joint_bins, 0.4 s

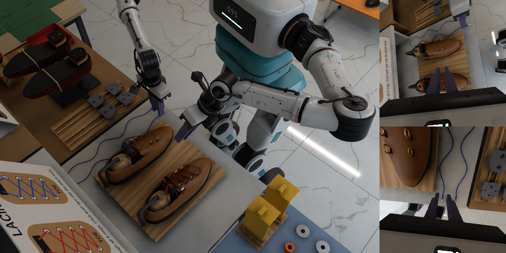R joints 85 24 -99 100 84 -80 68, 425 -68 40, 0 0 -100, 16 -99 0, 24. L joints 113 58 -111 126 83 -58 -12, 463 164 182, 40 -27 -88, -92 -18 -36, 15. Torso joints 357. Base. Camera 737 679 1071, -29 -49 -82, -82 57 -4

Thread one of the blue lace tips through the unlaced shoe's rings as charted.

122 126 125 124 122 133 120 48 128 128 128 128 128 128 128 29 128 128 128 128
